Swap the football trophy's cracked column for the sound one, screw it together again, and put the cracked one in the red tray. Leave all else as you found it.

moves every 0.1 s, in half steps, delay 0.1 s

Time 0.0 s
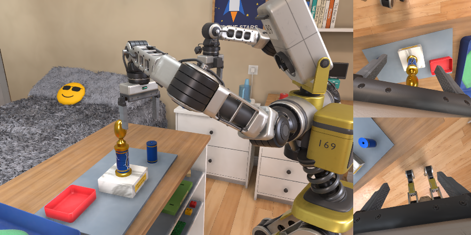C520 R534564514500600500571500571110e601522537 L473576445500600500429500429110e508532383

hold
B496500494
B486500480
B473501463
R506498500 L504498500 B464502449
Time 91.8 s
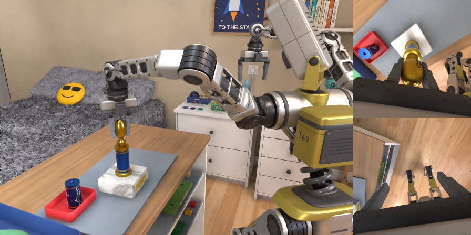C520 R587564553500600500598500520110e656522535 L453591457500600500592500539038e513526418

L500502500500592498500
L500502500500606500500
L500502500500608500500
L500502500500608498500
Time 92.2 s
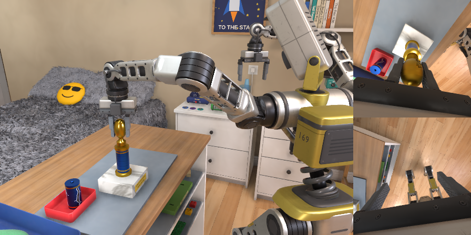C520 R587564553500600500598500520110e656522535 L453591457500600500599500487038e511531414

L500502500500608498500
L500502500500608500500
L500502500500610500500
L500502500500610498500
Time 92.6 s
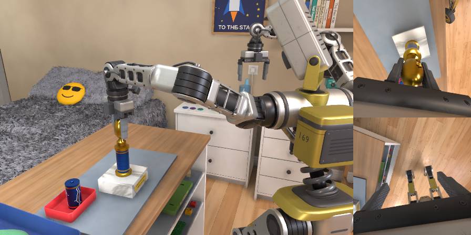C520 R587564553500600500598500520110e656522535 L453592457500600500558500419038e509538411

L500502500500608500500
L500502500500608500500
L500502500500608500500
L500502500500608500500
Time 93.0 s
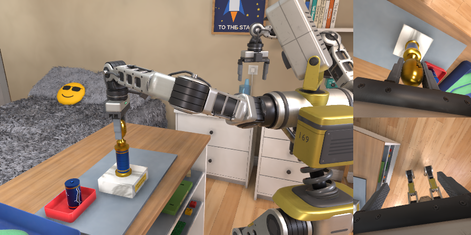C520 R587564553500600500598500520110e656522535 L453592457500600500479500402038e507544409

L500502500500608500500
L500502500500608500500
L500502500500608500500
L500502500500608500500
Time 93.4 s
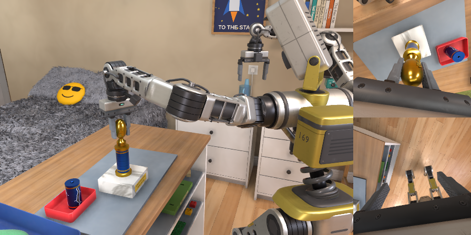C520 R587564553500600500598500520110e656522535 L453592457500600500414500448038e506548409

L500502500500608500500
L500502500500608500500
L500502500500608500500e502492500
L500502500500608500500
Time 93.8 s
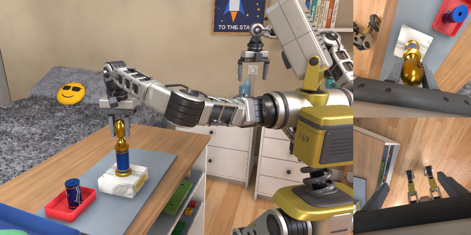C520 R587564553500600500598500520110e656522535 L453592457500600500404500527038e504552409

L500502500500608500500
L500502500500608500500
L500502500500608500500e504490500
L500502500500608500500
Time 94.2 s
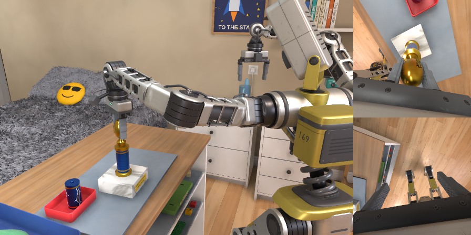C520 R587564553500600500598500520110e656522535 L453592457500600500464500593038e505551409

L500502500500600500516
L500502500500562500500
L500502500500522500500
hold
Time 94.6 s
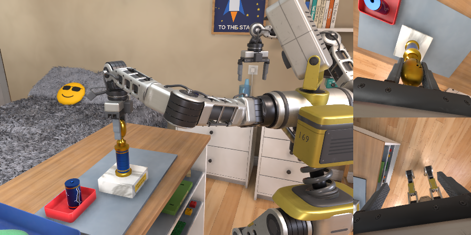C520 R587564553500600500598500520110e656522535 L453592457500600500520500598038e504552409

hold
hold
L500500500500492500500
L500500500500454500500
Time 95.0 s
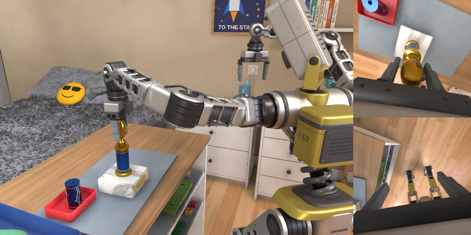C520 R587564553500600500598500520110e656522535 L453592457500600500521500598054e504552409

L500500500500414500500
L500498500500396500500
L500498500500392500500e508476502
L500500500500392500500
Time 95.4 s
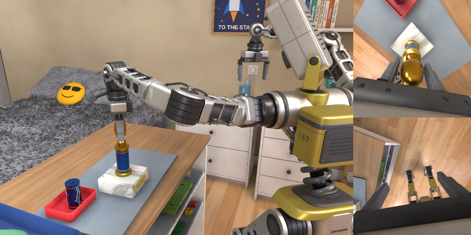C520 R587564553500600500598500520110e656522535 L453592457500600500468500595054e505550409

L500500500500392500500
L500500500500392500500
L500500500500392500500
L500500500500392500500
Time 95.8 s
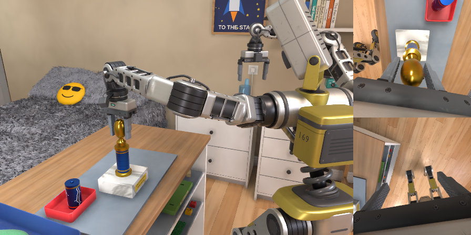C520 R587564553500600500598500520110e656522535 L453592457500600500409500541054e506545409

L500500500500392500500
L500500500500392500500
L500500500500392500500e510470510
L500500500500392500500
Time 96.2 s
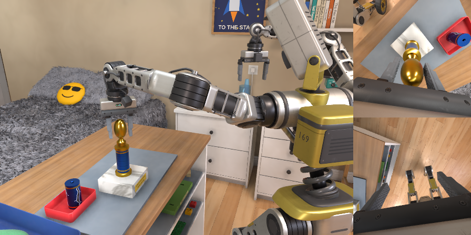C520 R587564553500600500598500520110e656522535 L453592457500600500408500461054e508541410

L500500500500392500500
L500500500500394500500
L500500500500394500500
L500500500500392500500e511466518
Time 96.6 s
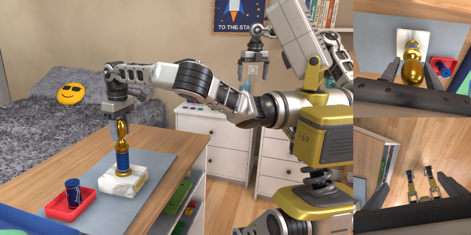C520 R587564553500600500598500520110e656522535 L453592457500600500465500406054e510534413

L500500500500392500500
L500500500500392500500e506484510
L500500500500392500500e502496502
L500500500500392500500e502500500
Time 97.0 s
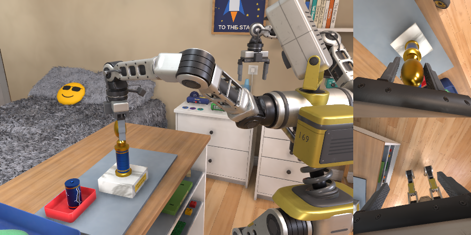C520 R587564553500600500598500520110e656522535 L453592457500600500554500416054e512528416

L500500500500392500500e502502498
L500500500500392500500e502498500
L500500500500392502500e500500498
L500500500500392500500
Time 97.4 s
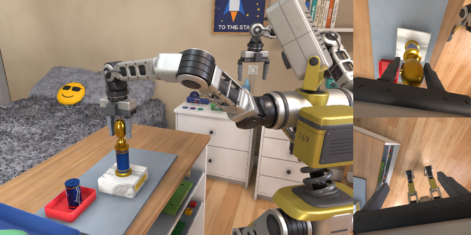C520 R587564553500600500598500520110e656522535 L453592457500600500596500472054e512528416

L500500500500400500500
L500500500498438500500
hold
L500500500500498500500
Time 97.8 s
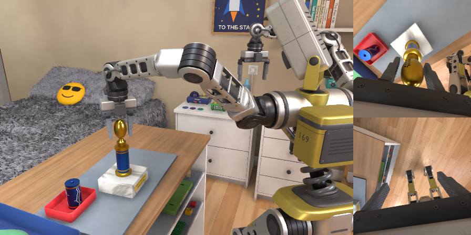C520 R587564553500600500598500520110e656522535 L453592457500600499592500539054e513525419

L500500500500500500460
L500500500500500500460
L500500500500500500460
hold
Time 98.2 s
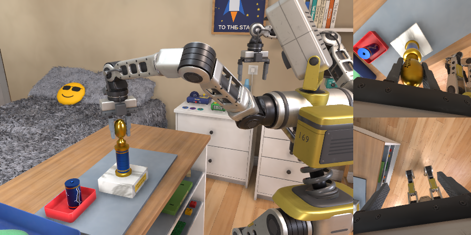C520 R587564553500600500598500520110e656522535 L453592457500600500592500539039e513525419

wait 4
L500500500500546500500
L500500500500592500500
L500500500502606500500
L500500500502606500500
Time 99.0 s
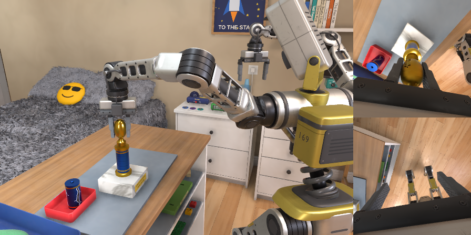C520 R587564553500600500598500520110e656522535 L453592457500600499600500496040e512528416

L500500500500608500500
L500500500500608500500
L500500500500608500500
L500500500500608498500
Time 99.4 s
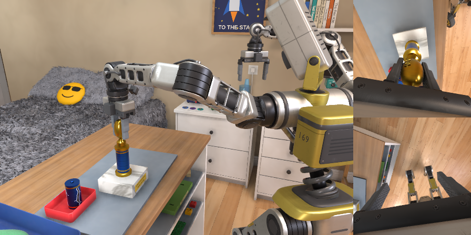C520 R587564553500600500598500520110e656522535 L453592457500600500558500418040e509537411

L500500500500608498500
L500500500500608498500
L500500500500608500500
L498500500500608500500
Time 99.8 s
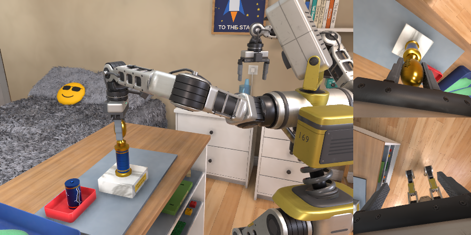C520 R587564553500600500598500520110e656522535 L453592457500600500490500401040e508542410

L498500500500608500500
L500500502500608500500
L500500502500608500500
L500500502500608500500
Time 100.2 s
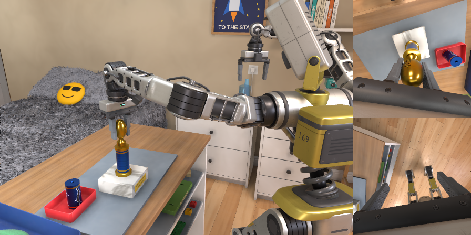C520 R587564553500600500598500520110e656522535 L453592457500600500415500448040e506548409

L500500502500608500500
L500500502500608500500
L500500502500608500500
L500500502500608500500
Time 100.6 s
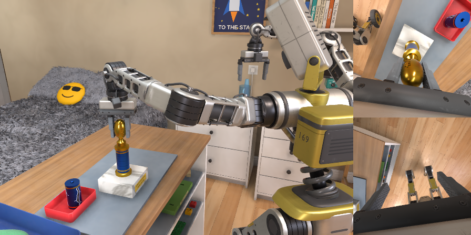C520 R587564553500600500598500520110e656522535 L453592457500600500404500527040e505552408

L500500502500608500500e502490502
L500500502500608500500
L500500502500608500500
L502500502500610500500e498506500
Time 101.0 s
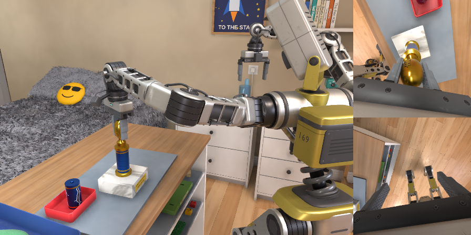C520 R587564553500600500598500520110e656522535 L453592457500600500454500589040e505552408

L502500500500610500500e504488500
L502500500500600500514
L502500500500562500500
L500500500500522500500
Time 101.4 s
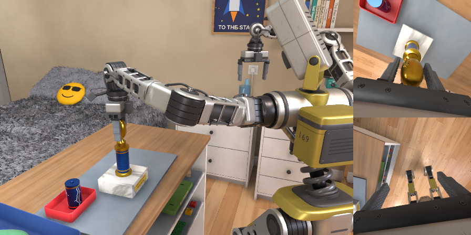C520 R587564553500600500598500520110e656522535 L453592457500600500517500599054e505551408

hold
L500500500500492500500
L500500500500454500500
L500500500500414500500
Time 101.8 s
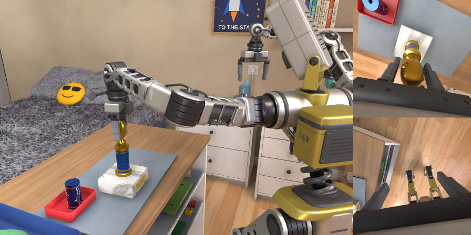C520 R587564553500600500598500520110e656522535 L453592457500600500507500600054e505551408

L500500500500396500500
L500500500500392500500
L500500500500392500500
L500500500500392500500
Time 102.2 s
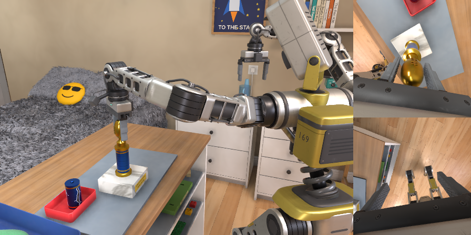C520 R587564553500600500598500520110e656522535 L453592457500600500441500581054e506548409

L500500500500392500500
L500500500500392500500e508472506
L500500500500392500500
L500500500500392500500
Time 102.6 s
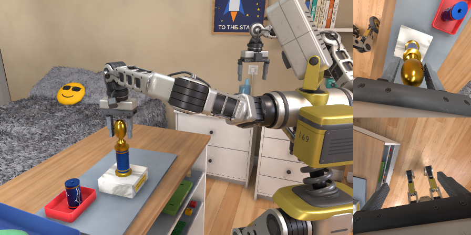C520 R587564553500600500598500520110e656522535 L453592457500600500400500501054e508542410

L500500500500392500500
L500500500500392500500
L500500500500392500500
L500500500500392500500e510468514
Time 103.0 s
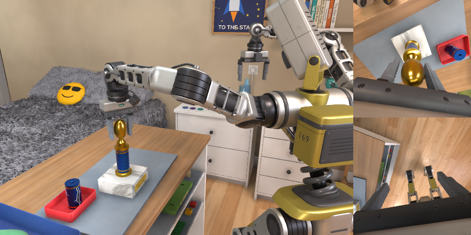C520 R587564553500600500598500520110e656522535 L453592457500600500431500428054e509537412

L500500500500392500500
L500500500500392500500
L500500500500392500500
L500500498500392500500
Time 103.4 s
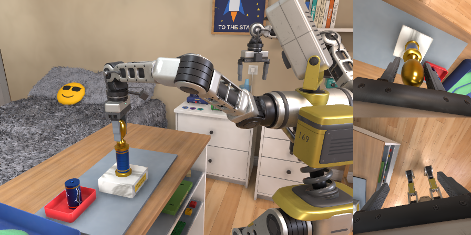C520 R587564553500600500598500520110e656522535 L453592457500600500496500400054e511532414

L500500500500394502500e506486508
L500500500500394502500e500502498
L500500500500392500500e500502498
L500500500500392500500e500500500
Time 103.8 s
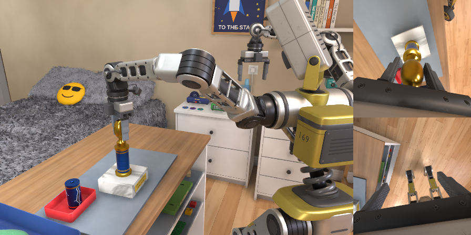C520 R587564553500600500598500520110e656522535 L453592457500600500577500436054e512529416

L500500500500392500500e500502500
L500498500500392500500e502498502
L498498500500392500500
L500500500500400502500
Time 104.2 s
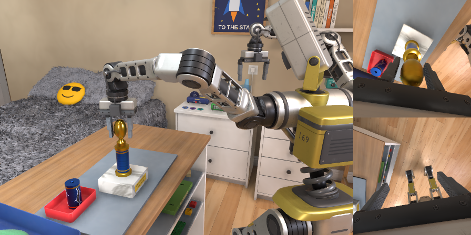C520 R587564553500600500598500520110e656522535 L453592457500600500599500513054e512527417

L500500500500438502500
L500500500500478500500
hold
L500500500500500500460
